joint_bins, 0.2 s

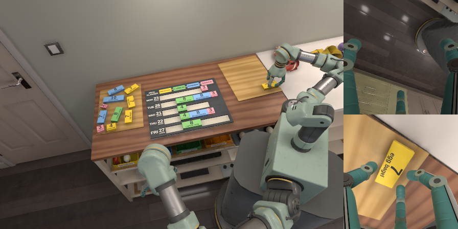R joints 82 125 -75 123 -120 117 15, 133 -567 53, 0 0 -100, -57 82 0, 48, tips 0 -54 147, 18 11 147, -18 10 147. L joints 139 51 -107 91 -116 144 -106, 424 335 289, 0 0 -100, 0 -100 0, 142, tips 0 82 147, 71 -41 147, -71 -41 147. Torso joints 263. Base. Camera 237 520 1041, 32 -53 -79, -91 -40 -10

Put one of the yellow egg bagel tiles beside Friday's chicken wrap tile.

128 128 128 127 128 128 127 86 128 128 128 128 128 128 128 128 128 128 128 128 128 128 128 128 255 128 128 128 128 128 128 128 128 128 128 128 128 128
